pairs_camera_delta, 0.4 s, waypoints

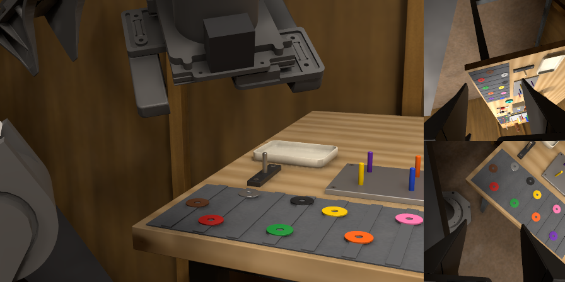R -4 -54 470, 3 67 74, 98 -17 12, 75. L -223 -114 769, 55 83 6, 47 -37 80, 75. Camera 249, -3 -97 -24

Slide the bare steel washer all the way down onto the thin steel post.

R: position x=+1 y=+1 z=+5 rotation rx=-0.6 ry=-1.9 rz=-2.4
